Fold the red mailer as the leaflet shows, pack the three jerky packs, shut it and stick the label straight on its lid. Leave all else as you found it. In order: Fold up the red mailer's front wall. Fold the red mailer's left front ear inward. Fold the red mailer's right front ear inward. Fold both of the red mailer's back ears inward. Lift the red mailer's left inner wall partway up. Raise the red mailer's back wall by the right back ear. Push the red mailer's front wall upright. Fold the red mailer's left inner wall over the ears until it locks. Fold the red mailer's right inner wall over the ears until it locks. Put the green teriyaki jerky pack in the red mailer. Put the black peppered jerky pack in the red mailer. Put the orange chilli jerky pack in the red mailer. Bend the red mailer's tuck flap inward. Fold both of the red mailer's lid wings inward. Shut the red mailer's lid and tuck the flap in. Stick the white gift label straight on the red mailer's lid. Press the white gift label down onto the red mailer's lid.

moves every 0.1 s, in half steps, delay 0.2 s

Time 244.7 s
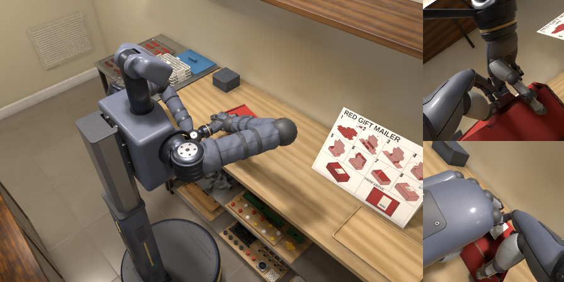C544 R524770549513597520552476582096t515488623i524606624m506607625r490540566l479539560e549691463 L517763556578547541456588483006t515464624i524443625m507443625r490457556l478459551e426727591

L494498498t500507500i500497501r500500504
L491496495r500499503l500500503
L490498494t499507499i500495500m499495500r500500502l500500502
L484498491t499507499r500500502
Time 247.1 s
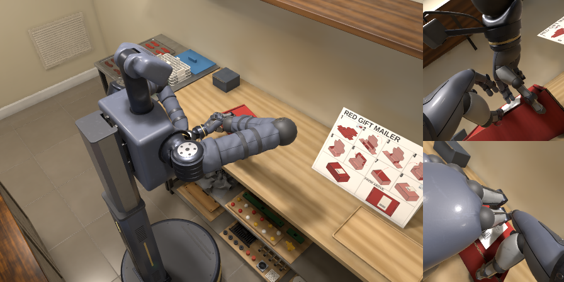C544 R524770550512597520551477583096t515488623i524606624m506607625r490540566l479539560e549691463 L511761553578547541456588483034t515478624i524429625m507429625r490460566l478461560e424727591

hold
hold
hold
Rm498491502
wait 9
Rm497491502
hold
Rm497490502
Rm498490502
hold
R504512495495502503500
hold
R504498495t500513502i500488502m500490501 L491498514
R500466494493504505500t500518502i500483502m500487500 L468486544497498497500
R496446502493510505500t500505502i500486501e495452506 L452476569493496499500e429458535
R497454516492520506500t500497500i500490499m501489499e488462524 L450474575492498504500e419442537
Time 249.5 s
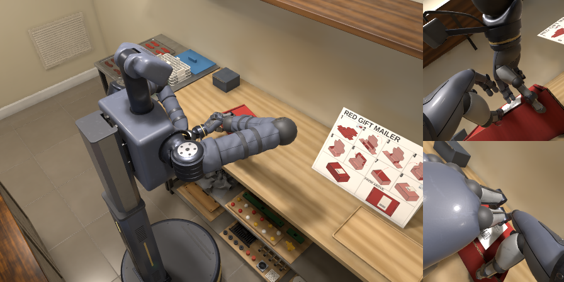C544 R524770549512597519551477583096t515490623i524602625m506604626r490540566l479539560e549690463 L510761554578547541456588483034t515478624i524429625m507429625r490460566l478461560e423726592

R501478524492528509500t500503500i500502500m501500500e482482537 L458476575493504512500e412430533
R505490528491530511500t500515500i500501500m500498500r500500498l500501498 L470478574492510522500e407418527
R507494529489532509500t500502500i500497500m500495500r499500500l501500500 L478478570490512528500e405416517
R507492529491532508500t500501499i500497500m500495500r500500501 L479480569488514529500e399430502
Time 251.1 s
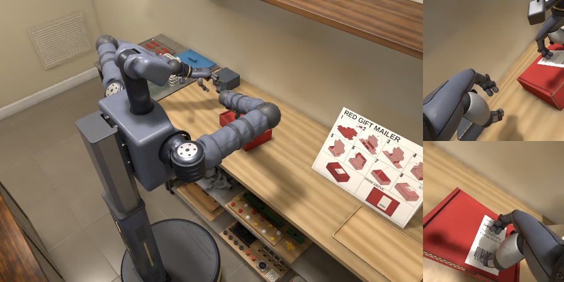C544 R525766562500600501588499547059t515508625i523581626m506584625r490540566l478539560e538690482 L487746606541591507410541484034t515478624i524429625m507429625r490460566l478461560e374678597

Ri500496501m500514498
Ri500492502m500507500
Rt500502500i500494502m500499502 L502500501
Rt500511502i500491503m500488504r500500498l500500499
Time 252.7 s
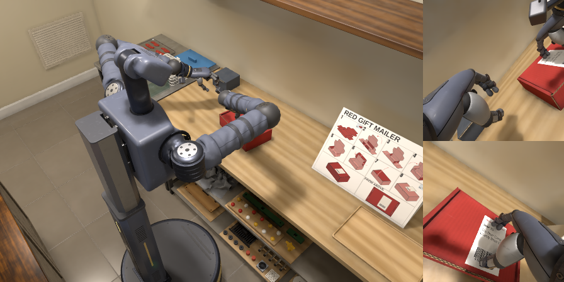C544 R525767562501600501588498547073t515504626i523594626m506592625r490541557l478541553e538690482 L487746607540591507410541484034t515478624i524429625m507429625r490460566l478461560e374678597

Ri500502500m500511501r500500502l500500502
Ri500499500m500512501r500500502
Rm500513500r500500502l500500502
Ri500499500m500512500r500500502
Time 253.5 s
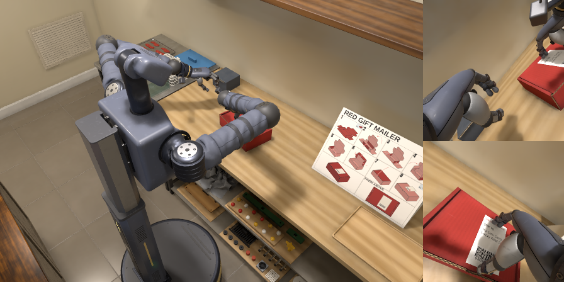C544 R525767562502600501588498547090t515495624i524600625m506601625r490540566l478540559e538690483 L487746607540591507410541484034t515478624i524429625m507429625r490460566l478461560e374678597

R505426457504490495500m500495500
R505440429507482488500m500493500
R509450414510478485500m500494500
R512456411512478486500e535464409
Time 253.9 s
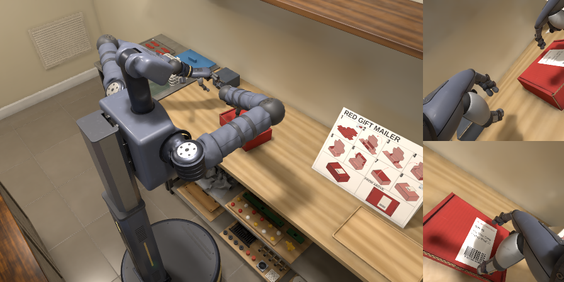C544 R527756557503600501587497550093t515494624i524600625m506606625r490540566l479539560e541682477 L487746607540591507410541484034t515478624i524429625m507429625r490460566l478461560e374678597

R511460412510480488500e528464404
R508464418507482488500m500499500e522472409
R504478449504488493500
hold
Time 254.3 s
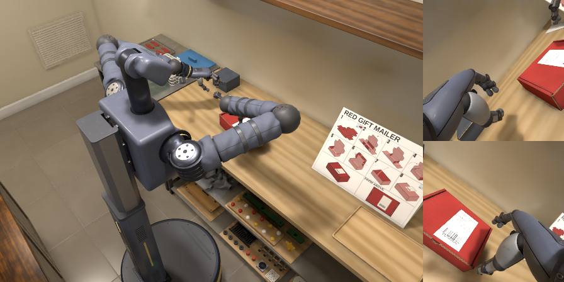C544 R529746538513599511576483562090t515494624i524600625m506600625r490540566l479539560e549673457 L487746607540591507410541484034t515478624i524429625m507429625r490460566l478461560e374678597

hold
hold
hold
hold
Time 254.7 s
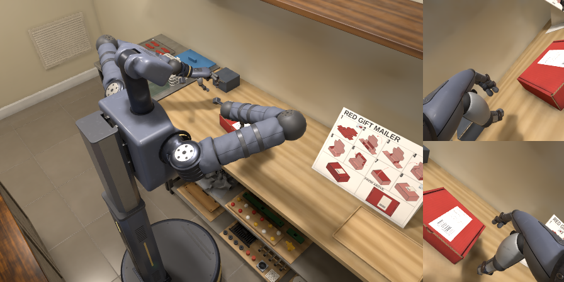C544 R530743532515598514572479566090t515494624i524600625m506599625r490540566l479539560e551671449 L487746607540591507410541484034t515478624i524429625m507429625r490460566l478461560e374678597

R501500496
hold
hold
hold
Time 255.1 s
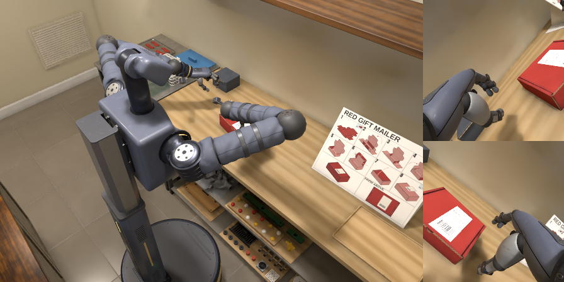C544 R530743532515598514572479566090t515494624i524600625m506599625r490540566l479539560e551672449 L487746607540591507410541484034t515478624i524429625m507429625r490460566l478461560e374678597

hold
R501506511498484499500t500509500i500491500m500492500
R501512524494468500500t500512500i500488500m500488500
R500514528493462502500t500511500i500488500m500488500
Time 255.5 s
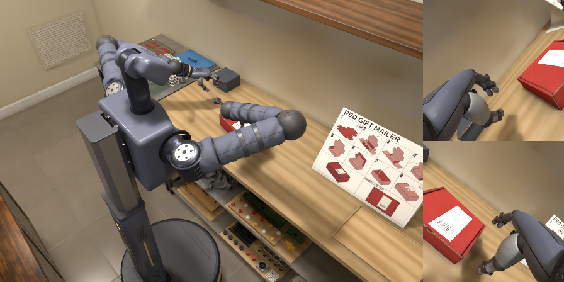C544 R530743532515598514571480567089t515495624i524599625m506599625r490540566l479539560e551672449 L487746607540591507410541484034t515478624i524429625m507429625r490460566l478461560e374678597

R497514529494462500500t500511500i500488500m500488500e502496491
R497514529496462502500t500511500i500488500m500488500e498494499
R497512529496462502500t500511500i500489500m500489500
R497512529494462500500t500508500i500495500m500495500
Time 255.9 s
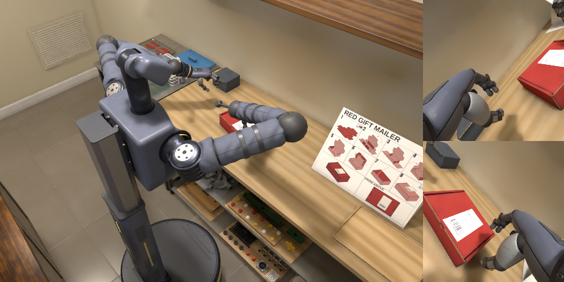C544 R529747538511599513549484585057t515510625i524582625m506583625r490540566l479539560e551672447 L487746607540591507410541484034t515478624i524429625m507429625r490460566l478461560e374678597

R498514527494462500500t500502500i500497500m500497500
R498514530493462502500t500498500i500499500m500499500
R497514529493462502500t500506499i500495499m500495499r500500499l500501499e487476528
R497514529494462500500t500502500i500499500m500499500r499500500l500501500e483474536
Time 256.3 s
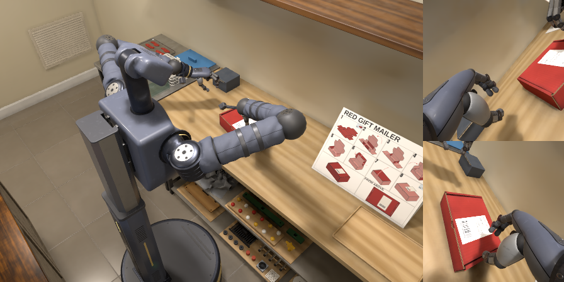C544 R529750545507599510523488597041t515518625i524574625m506574625r490540566l479539560e551671449 L487746607540591507410541484034t515478624i524429625m507429625r490460566l478461560e374678597

R498514527494464500500t500508499i499497500m500496499r500500499l500500499e485486537
R498512527496466502500t500499500i500502500m500502500r500500501l500500501e491502529
R500510528496466502500i500502500e503530518
R501512527494466500500e515568510
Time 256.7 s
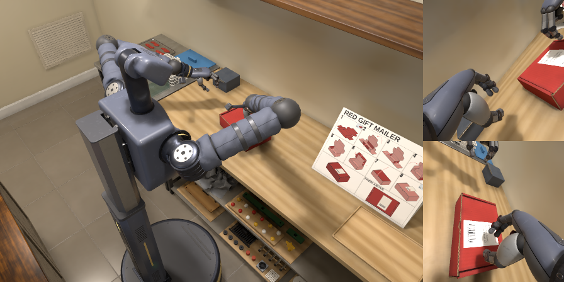C544 R528753551503600507495494600032t515523624i523571625m506571625r490540565l479539559e547666456 L487746607540591507410541484034t515478624i524429625m507429625r490460566l478461560e374678597

R498516527494462500500
R498516524494460500500
R496516523496462502500
R495530522496468502500
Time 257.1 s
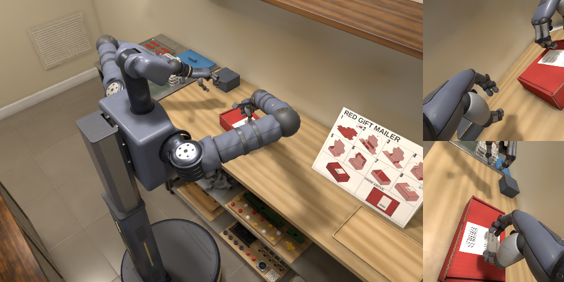C544 R528756557501600503468498595037t515521624i524573625m506574625r490540566l479539560e549678460 L487746607540591507410541484034t515478624i524429625m507429625r490460566l478461560e374678597

R496550517497478500500
R498554512498490499500
R502542504e494520510
R500522500
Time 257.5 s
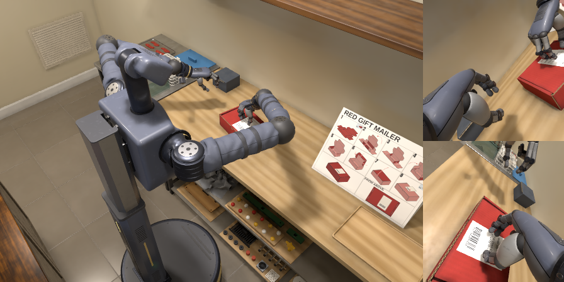C544 R527764561500600500450500587038t515521624i524573625m506574625r490540567l479539560e548692466 L487746607540591507410541484034t515478624i524429625m507429625r490460566l478461560e374678597

R501514496
Rt499500500
Rm501500501
hold
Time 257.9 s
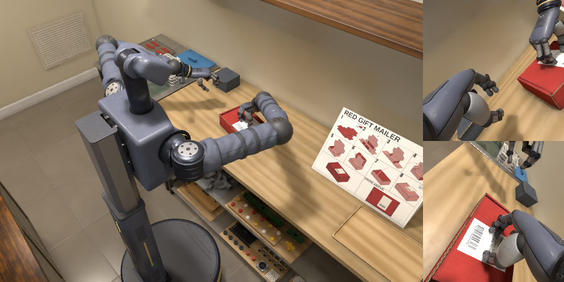C544 R527767562500600500450500586038t515520624i523573625m506573625r490540567l479539560e547695467 L487746607540591507410541484034t515478624i524429625m507429625r490460566l478461560e374678597

hold
R502476488t499493500i500507500m500508501 Lt500506500i500493500m500493500
R503440474500504500500t499482500i500518500m500519501 Lt500515500i500485500m500485500
R510428451504514501500t500479500i500520500m500521500e523438438 Lt500521500i500478500m500479500
R510444422506524502500t500486500i500513500m500513499e524430416
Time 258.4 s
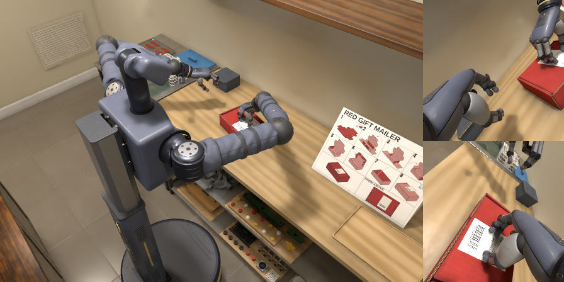C544 R527765561500600500450500586041t515519624i524575625m507575625r490540567l479539560e548694466 L487746607540591507410541484037t515479624i524427625m507427625r490460566l478461560e374678597

R512454408505528504500t500495500m500504499
R515458408505528504500
R515462411504526501500
R513462409503526503500
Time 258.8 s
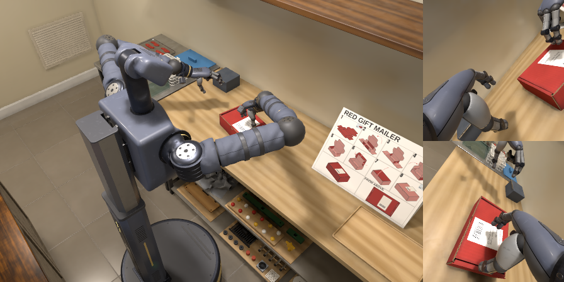C544 R529752546500600504464496593081t515499624i524594626m507595625r490540567l479539560e552679449 L487746607540591507410541484078t515499624i524406625m507407625r490460566l478461560e374678597

R513462409503526503500e489462394
R511464415503526503500e487484398
R507478448502516501500e492500435
hold
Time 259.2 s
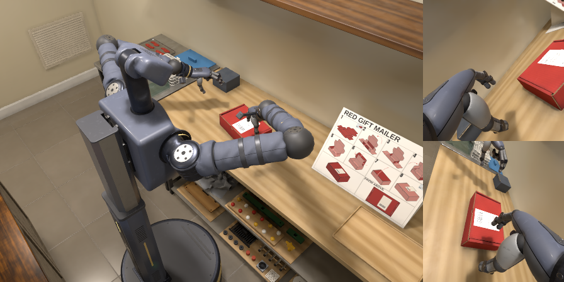C544 R532744526499600508484492598080t514499624i524595626m507594625r490540567l479539560e552670426 L487746607540591507410541484080t515500624i524405625m507406625r490460566l478461560e374678597

hold
hold
hold
hold
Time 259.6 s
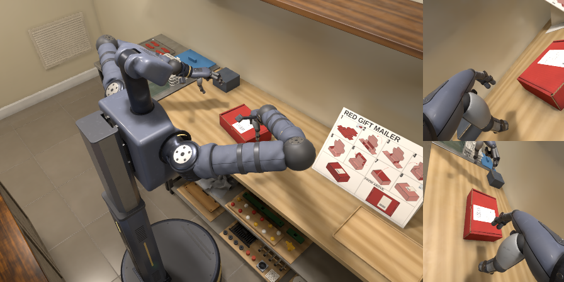C544 R533741520499600509491491599080t514499624i524595626m507594625r490540567l479539560e551670417 L487746607540591507410541484080t515500624i524405625m507406625r490460566l478461560e374678597

L498496496
R500500500 L498496496
L498498499
hold
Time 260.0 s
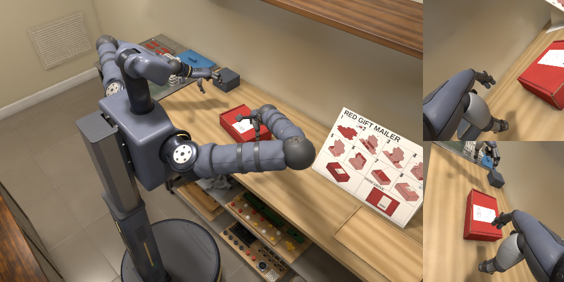C544 R533741520499600509490491599080t514499624i524595626m507594625r490540567l479539560e551670417 L487746607540591507410541484080t515500624i524405625m507406625r490460566l478461560e374678597

hold
hold
hold
hold
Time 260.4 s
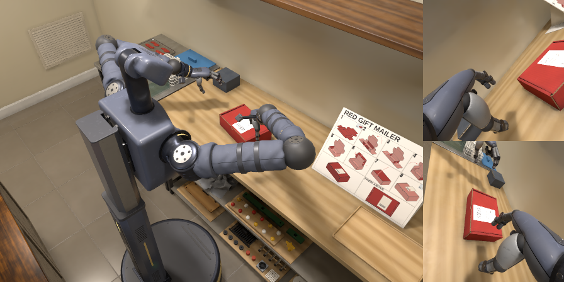C544 R533741520499600508490491599080t514499624i524595626m507594625r490540567l479539560e551670417 L487746607540591507410541484080t515500624i524405625m507406625r490460566l478461560e373678597

hold
hold
hold
hold
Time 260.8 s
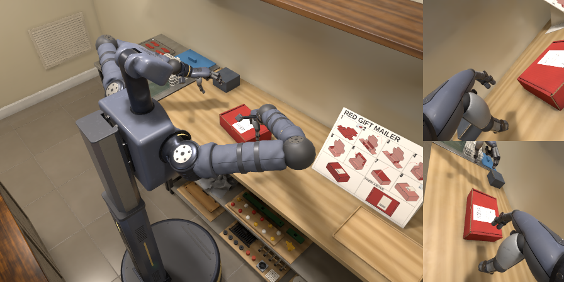C544 R533741520499600508490491599080t514499624i524595626m507594625r490540567l479539560e551670417 L487746607540591507410541484080t515500624i524405625m507406625r490460566l478461560e373678597

hold
hold
hold
hold
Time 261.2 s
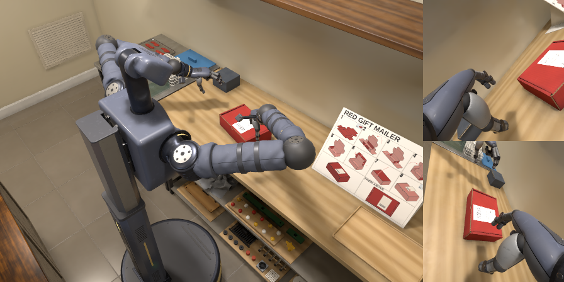C544 R533741520499600508490491599080t514499624i524595626m507594625r490540567l479539560e551670417 L487746607540591507410541484080t515500624i524405625m507406625r490460566l478461560e373678597

done
